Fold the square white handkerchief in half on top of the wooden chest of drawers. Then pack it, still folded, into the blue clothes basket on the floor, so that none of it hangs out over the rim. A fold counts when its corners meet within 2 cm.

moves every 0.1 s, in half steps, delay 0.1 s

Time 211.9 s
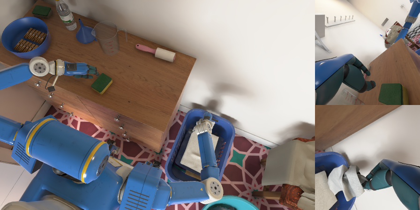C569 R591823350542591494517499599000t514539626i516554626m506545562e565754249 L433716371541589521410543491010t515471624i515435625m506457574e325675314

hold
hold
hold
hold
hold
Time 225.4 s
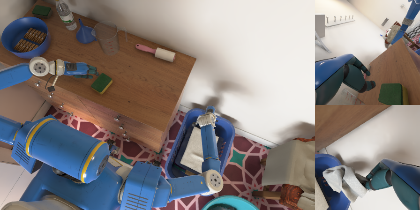C569 R595819359541591494517499599000t514539626i516554626m506545562e565752258 L433716371541589521410543491010t515471624i515435625m506457574e325675314

hold
hold
hold
hold
R498510490
R496526480
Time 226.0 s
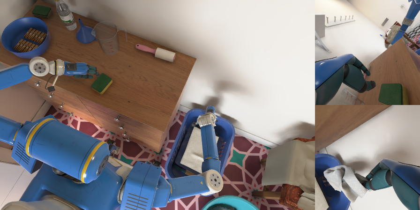C569 R595819359541591494517499599000t514539626i516554626m506545562e565752258 L433716371541589521410543491010t515471624i515435625m506457574e325675314

R495540472e496512484
R495544467
R495542463
R492542456
R493536451
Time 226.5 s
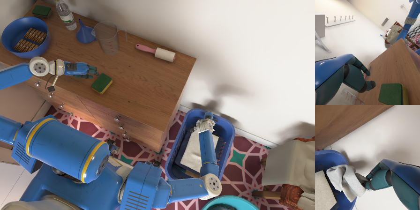C569 R594829351541591494517499599000t514539626i516554626m506545562e564755253 L433716371541589521410543491010t515471624i515435625m506457574e325675314

R495534446
R494532444
R492530440
R492532440
R492532440
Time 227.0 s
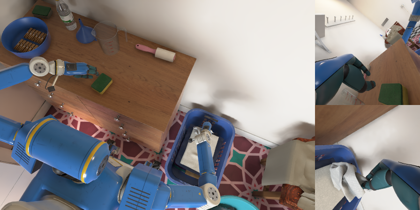C569 R592837339541591494517499599000t514539626i516554626m506545562e562758243 L433716371541589521410543491010t515471624i515435625m506457574e325675314

R493536442
R492536445
R493538447
R493540447
R493542447
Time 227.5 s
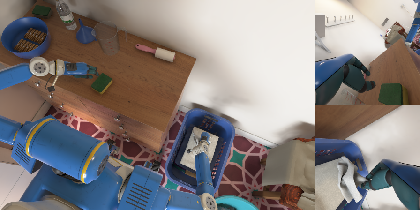C569 R591848324541591494517499599000t514539626i516554626m506545562e559761233 L433716371541589521410543491010t515471624i515435625m506457574e325675314

R494542448502500499500
R493542453504500498500
R494542455504500498500
R495542457506500500500
R496542460506500500500
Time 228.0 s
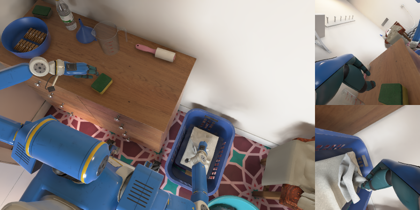C569 R589859312542591496517496599000t514539626i516554626m506545562e552766225 L433716371541589521410543491010t515471624i515435625m506457574e325675314

R495542463506500500500
R494540466506500500500
R496538465506500500500
R496536469
R497534473
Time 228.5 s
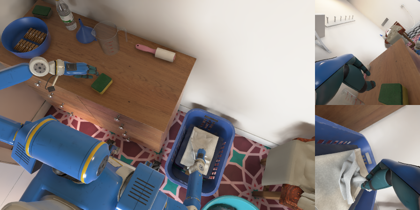C569 R588869303542591501517491598000t514539626i516554626m506545562e543774220 L433716371541589521410543491010t515471624i515435625m506457574e325675314

R496532476
R497528477
R497522482
R497514488
hold
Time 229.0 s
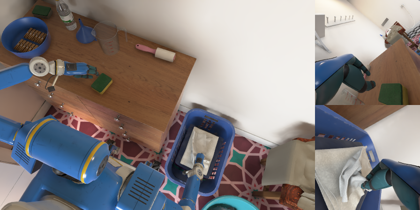C569 R587877298542591501517491598000t514539626i516554626m506545562e536779220 L433716371541589521410543491010t515471624i515435625m506457574e325675314

hold
hold
R505498496504502500500
R511500491508504499500
R514504486510506498500
R513506484509506496500
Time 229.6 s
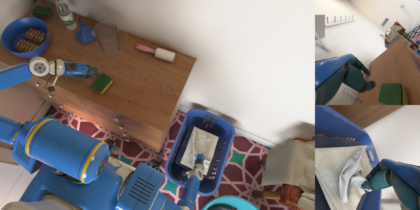C569 R588878297542591503518488598000t514539626i516554626m506545562e533781220 L433717371541589521410543491010t515471624i515435625m506457574e325675314

R516506482507506497500
R518508482507506497500
R518508482506504498500
R514510481504502498500
R513508484
